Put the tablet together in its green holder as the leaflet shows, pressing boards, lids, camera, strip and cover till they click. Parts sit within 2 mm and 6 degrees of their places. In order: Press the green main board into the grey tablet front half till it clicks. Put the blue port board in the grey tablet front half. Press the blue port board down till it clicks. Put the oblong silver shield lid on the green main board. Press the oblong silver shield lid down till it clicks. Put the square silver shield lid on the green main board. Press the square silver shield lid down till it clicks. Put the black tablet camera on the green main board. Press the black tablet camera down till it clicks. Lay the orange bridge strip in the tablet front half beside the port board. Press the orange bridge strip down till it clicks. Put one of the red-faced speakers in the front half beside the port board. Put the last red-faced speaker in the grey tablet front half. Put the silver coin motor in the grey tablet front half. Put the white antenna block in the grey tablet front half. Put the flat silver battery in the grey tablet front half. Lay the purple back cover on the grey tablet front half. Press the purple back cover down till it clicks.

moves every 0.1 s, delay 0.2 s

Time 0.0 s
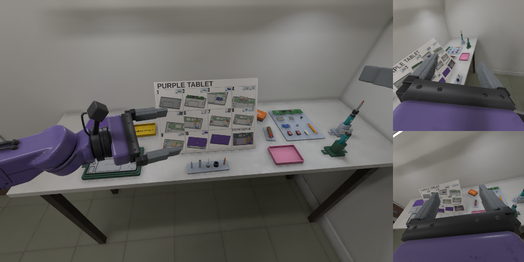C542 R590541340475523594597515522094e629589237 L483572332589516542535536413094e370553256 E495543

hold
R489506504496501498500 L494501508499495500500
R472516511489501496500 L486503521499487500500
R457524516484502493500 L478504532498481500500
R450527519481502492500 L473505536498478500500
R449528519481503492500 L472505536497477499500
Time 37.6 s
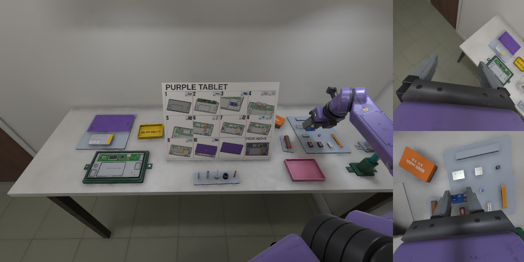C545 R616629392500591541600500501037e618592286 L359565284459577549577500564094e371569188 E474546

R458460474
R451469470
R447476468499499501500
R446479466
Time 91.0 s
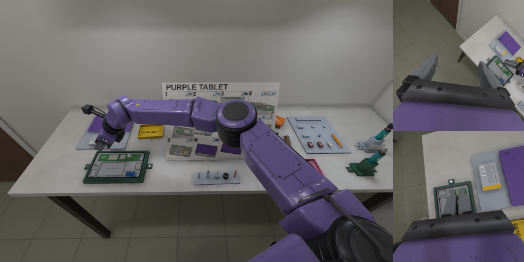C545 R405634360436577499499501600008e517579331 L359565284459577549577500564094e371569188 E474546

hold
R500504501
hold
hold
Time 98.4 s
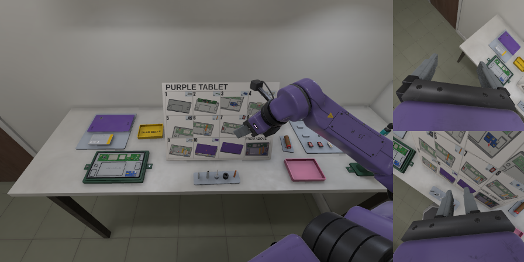C545 R538605357465585540576501565027e617596286 L359565284459577549577500564094e371569188 E474546

R569501513497513498500
R569501512498513498500
R569501512498513498500
R569503513498513498500
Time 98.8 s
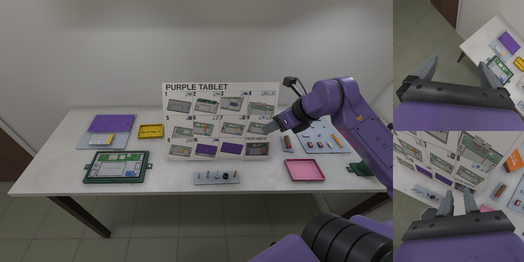C545 R562606361473587542585501553027e618600277 L359565284459577549577500564094e371569188 E474546

R568505515498513498500
R567508516498513498500
R566512518498512498500
R566514519498512499500
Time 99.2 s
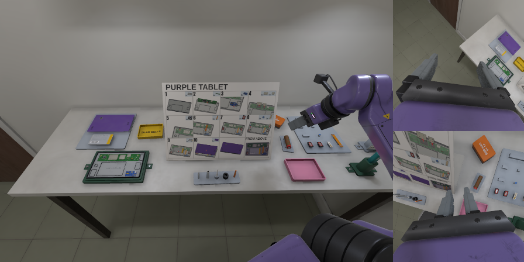C545 R586607366481588544592501539027e618600273 L359565284459577549577500564094e371569188 E474546

R565516520498512499500
R564517520498512499500
R564518520498512498500
R564518521498513498500
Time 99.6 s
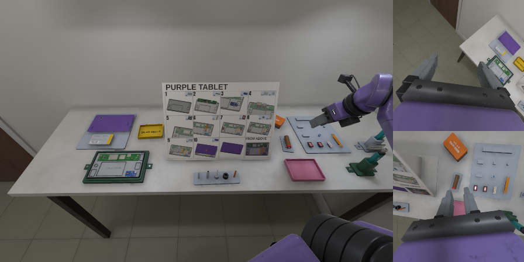C545 R609612373488589543597501525027e619599274 L359565284459577549577500564094e371569188 E474546

R564518521498513499500
R563519520498512499500
R559522519498511499500
R548531515499508499500
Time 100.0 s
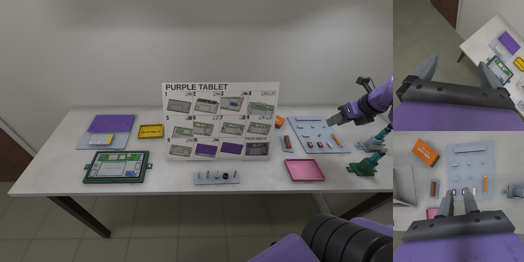C545 R631618380495591542599501510027e619595280 L359565284459577549577500564094e371569188 E474546

R536540512500505499500
R525547508
R518548506
R511538504
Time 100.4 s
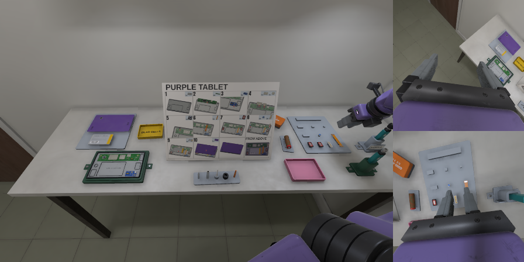C545 R647630385498591541600501502027e618594286 L359565284459577549577500564094e371569188 E474546

R506524502
R502511500500500499500
hold
hold
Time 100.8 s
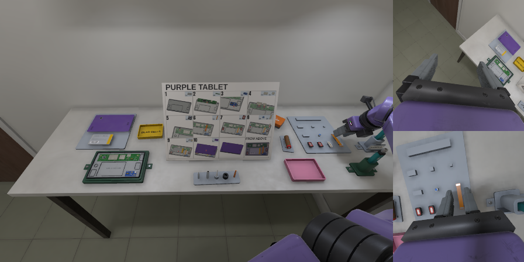C545 R650642387499591541600501501027e617596287 L359565284459577549577500564094e371569188 E474546

hold
hold
R500504501500500500492
R500508501
R500511501
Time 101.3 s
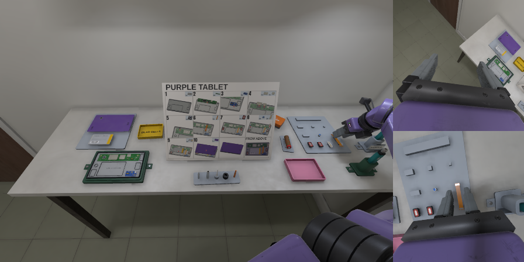C545 R650643387500591541600500501027e617596287 L359565284459577549577500564094e371569188 E474546

R500510500
R500506500
hold
hold
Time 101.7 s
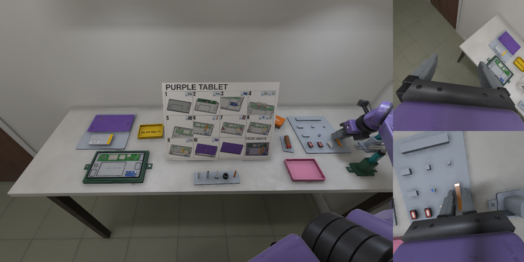C545 R650646387500591541600500501019e616597288 L359565284459577549577500564094e371569188 E474546

hold
R500501499
R500501499500501500489
hold
hold
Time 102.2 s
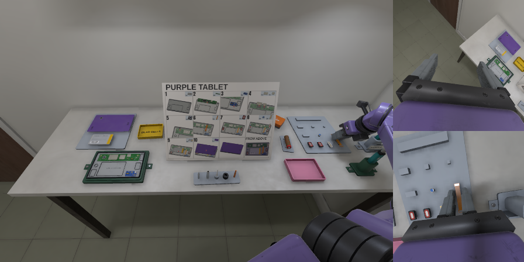C545 R650647387500591541600500501010e616597287 L359565284459577549577500564094e371569188 E474546

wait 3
R499496500
R498479498
R496460495
R488448488
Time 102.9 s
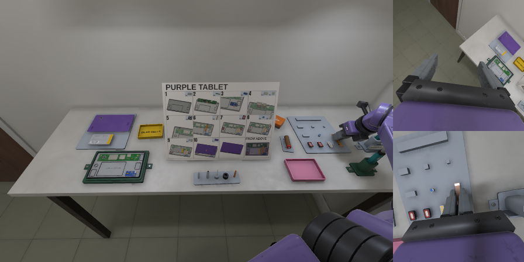C545 R650646387500591541600500500010e617597287 L359565284459577549577500564094e371569188 E474546

R478448479
R466457470
R458466465
R450477464
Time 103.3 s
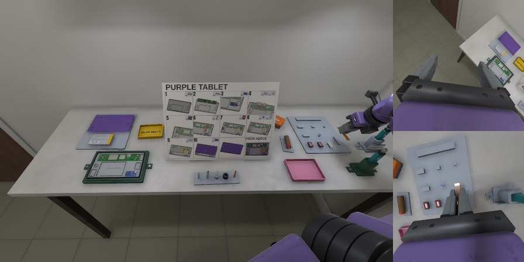C545 R645629382500591541600500500010e619596280 L359565284459577549577500564094e371569188 E474546

R445485467
R440493470
R438497473
R436500476
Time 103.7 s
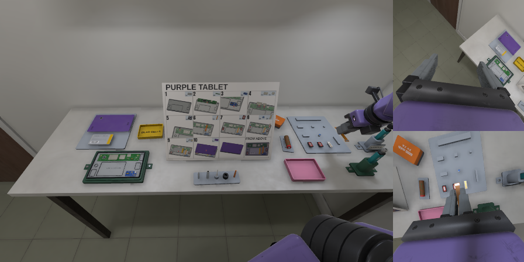C545 R628621370501591542600499500010e619600267 L359565284459577549577500564094e371569188 E474546

R435500479
R434501482
R434501484
R433501486
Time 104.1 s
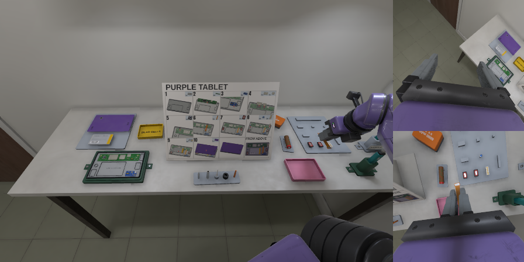C545 R605620361501591541600499500010e618603262 L359565284459577549577500564094e371569188 E474546

R433501488
R433501489
R432500491
R432500492
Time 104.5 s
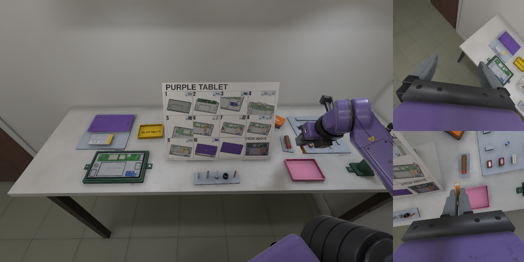C545 R582620357501591541600499500010e618602267 L359565284459577549577500564094e371569188 E474546

R432500493
R432500493
R432500494
R432500495500499501500
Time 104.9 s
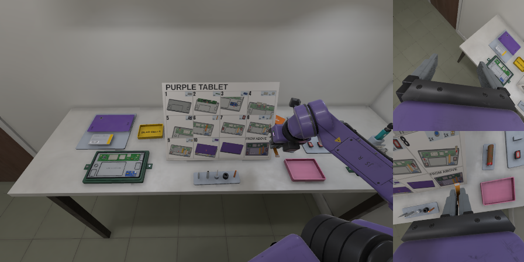C545 R558620354501591541600499500010e618595283 L359565284459577549577500564094e371569188 E474546

R433500496
R434500497
R434501498
R433501499
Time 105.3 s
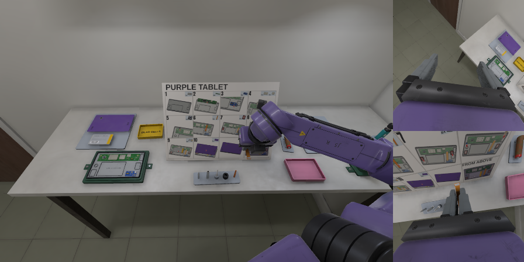C545 R534620352500591541600499501010e611574305 L359565284459577549577500564094e371569188 E474546

R431501498
R431501498
R431502499
R431504500
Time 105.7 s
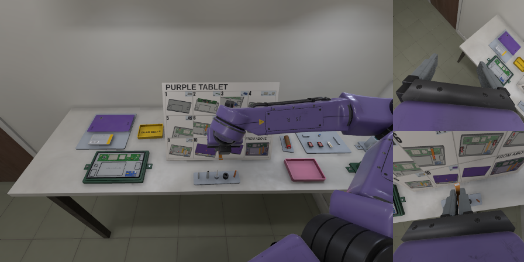C545 R510621352501591541600499500010e589553323 L359565284459577549577500564094e371569188 E474546

R431506500
R431509501
R432510501
R432510502
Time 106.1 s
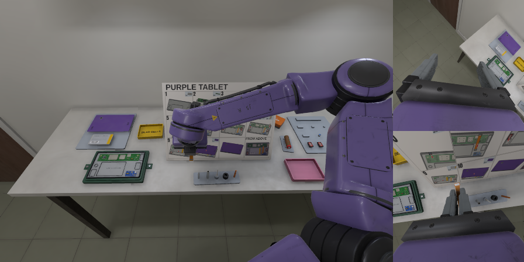C545 R486622352501591541600499501010e563548332 L359565284459577549577500564094e371569188 E474546

R433510502
R433510503
R433511503
R435515503
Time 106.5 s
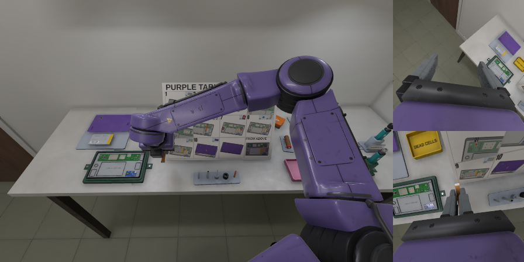C545 R463626352501591541600499500010e540551334 L359565284459577549577500564094e371569188 E474546

R440520502
R451530502
R464537502
R479533502
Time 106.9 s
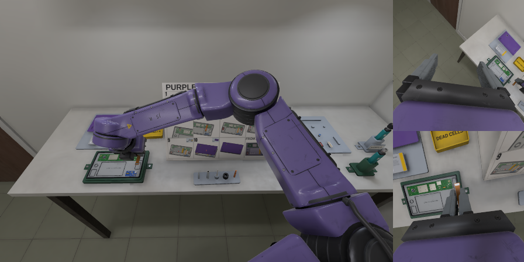C545 R441632353500591541600499501010e519559330 L359565284459577549577500564094e371569188 E474546

R491522501
R498510501
hold
R500501501500500500500
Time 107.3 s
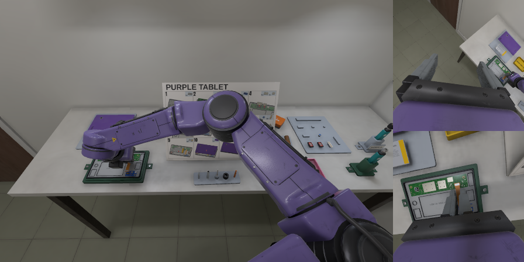C545 R433642354500591541600500501010e513566328 L359565284459577549577500564094e371569188 E474546

hold
R500500500
hold
hold
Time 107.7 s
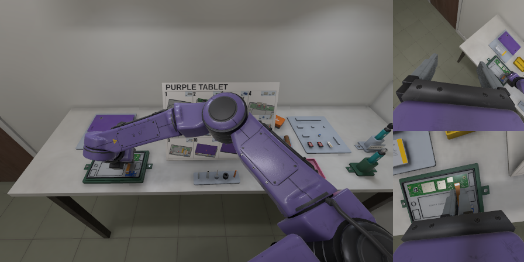C545 R433643354500591541600500501010e513566328 L359565284459577549577500564094e371569188 E474546

hold
hold
R500502499
R500504498500499500500
R500505498
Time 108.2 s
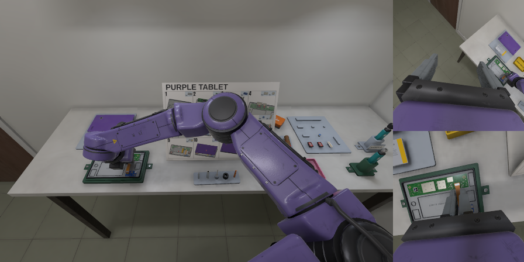C545 R433643354500591541600500501010e513566328 L359565284459577549577500564094e371569188 E474546

R500505499
hold
R500501500500500500504
hold
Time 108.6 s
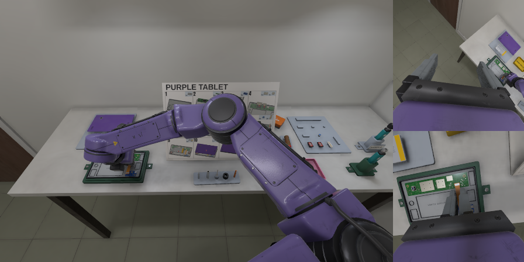C545 R433645353500591541600500502010e513567328 L359565284459577549577500564094e371569188 E474546

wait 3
R501497500
R501495500
hold
R500498501
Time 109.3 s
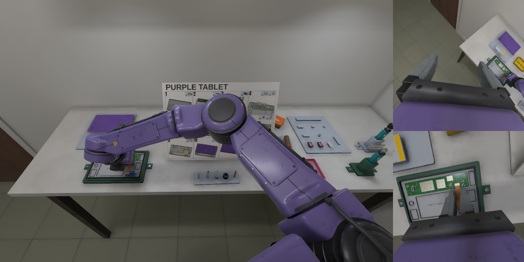C545 R433644353500591541600500502014e513566328 L359565284459577549577500564094e371569188 E474546

hold
R500500501500500500486
hold
hold
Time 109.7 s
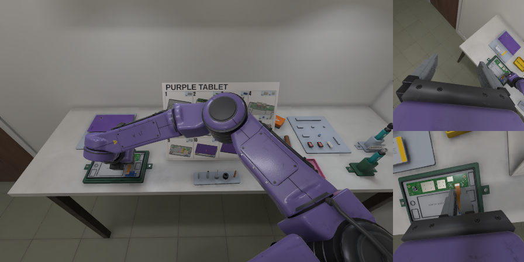C545 R433643353500591541600500502011e513566328 L359565284459577549577500564094e371569188 E474546

hold
R500501500
R500504500
R500506500
hold
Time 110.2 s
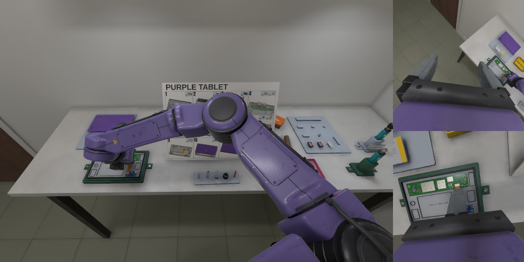C545 R433644353500591541600500502000e513566328 L359565284459577549577500564094e371569188 E474546

hold
R500505501
R500509501
R500512502
R500515502
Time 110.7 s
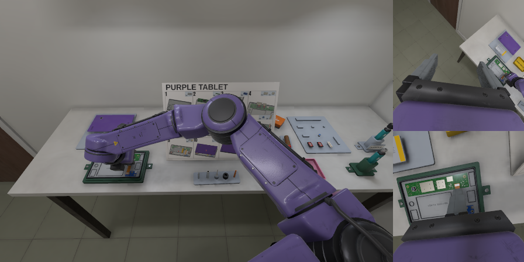C545 R433645354499591541600500502000e513567328 L359565285459577549577500564094e371569188 E474546

hold
hold
hold
R500505501
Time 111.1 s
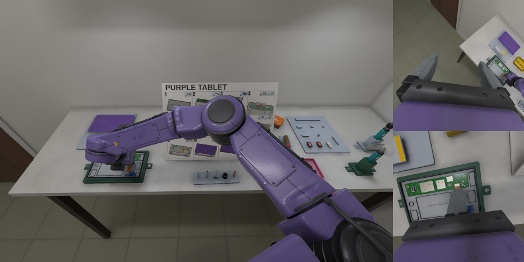C545 R433645355499591542600500501000e512568329 L358565285459577549577500564094e370569189 E474546

R501494500
R507478499499501500500
R516461499500502500540
R532453496500505500540
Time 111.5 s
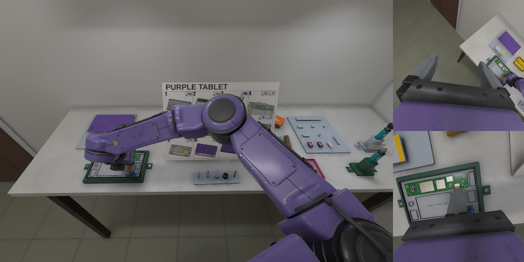C545 R434643353500591541600500501000e514566328 L359565284459577549577500564094e371569188 E474546

R545457495500506500526
R557468495500509500500
R564478496499510500500
R568484495499511499500
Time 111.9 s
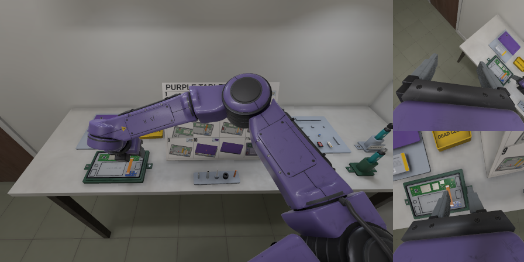C545 R448628352502591541600501495041e527554332 L359565284459577549577500564094e371569188 E474546

R569486495499511499500
R569487495500511499500
R569488495500511499500
R570491495500512499500
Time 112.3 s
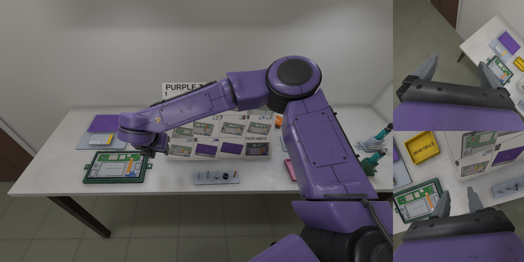C545 R471622351507591540598501482041e548548333 L359565284459577549577500564094e371569188 E474546

R570493496499512499500
R571496497499513499500
R571498498500513499500
R571499498500513499500
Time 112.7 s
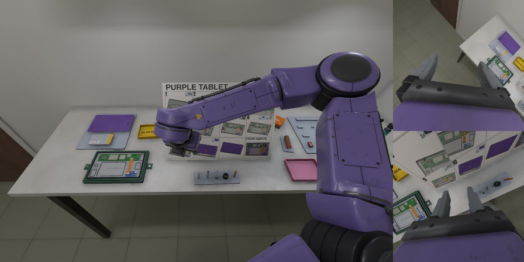C545 R496619349512591539595501468041e570547329 L359565284459577549577500564094e371569188 E474546

R571500499500513499500
R571500500500514499500
R571500500500514499500
R570500502500515499500
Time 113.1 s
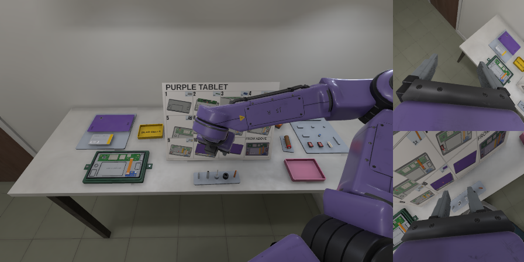C545 R521619349518591536589501453041e593553320 L359565284459577549577500564094e371569188 E474546

R570500502500515499500
R568501504500515499500e539582457
R568502504499515499500e527580455
R569502506499517499500
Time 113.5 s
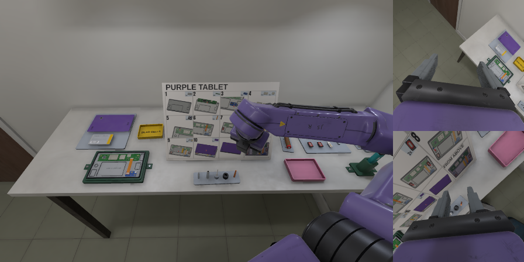C545 R546619350524591533579501439041e612575305 L359565284459577549577500564094e371569188 E474546

R571501507499519499500
R571500509500520499500
R571500512500520498500
R570501516500520498500
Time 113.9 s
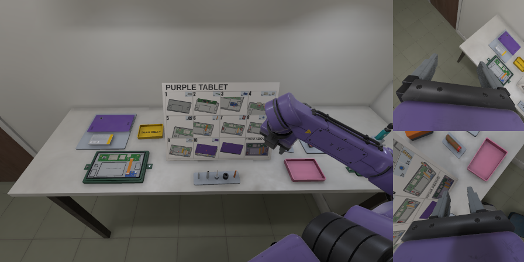C545 R570619353530592526565501424041e617594289 L359565284459577549577500564094e371569188 E474546

R568501519500521498500
R565502522500523499500
R562504525500524499500
R557509529500524499500
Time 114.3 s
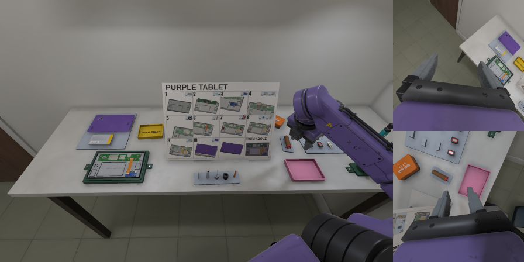C545 R594620359536592518543500410041e618596283 L359565284459577549577500564094e371569188 E474546

R551515531500524499500
R545523533500523499500
R538531533500521499500
R528541526501515499500
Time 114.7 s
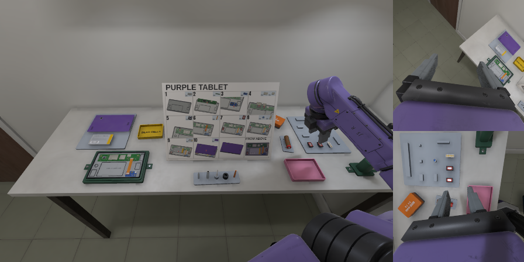C545 R612625369539592506515499401041e617594289 L359565284459577549577500564094e371569188 E474546

R517546518501508499500
R508538509
R503524504e499503501
R501511501e501499499
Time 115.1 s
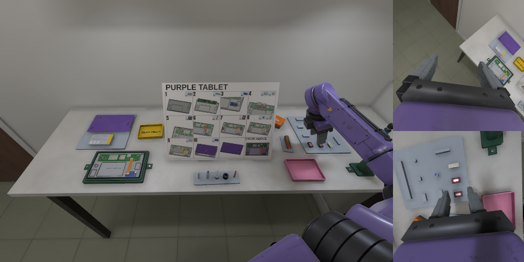C545 R620639377541591500502499400041e614594294 L359565284459577549577500564094e371569188 E474546

hold
hold
hold
hold
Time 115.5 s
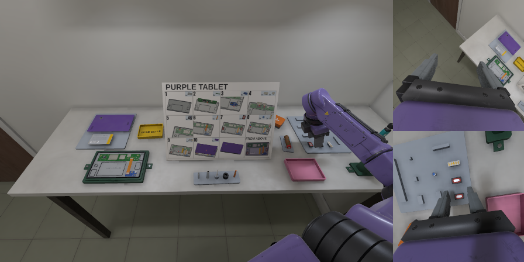C545 R620642377541591501502500400041e615594294 L359565284459577549577500564094e371569188 E474546

R500504500500500500492
R499509500
R499511500
R500510500
R500506501
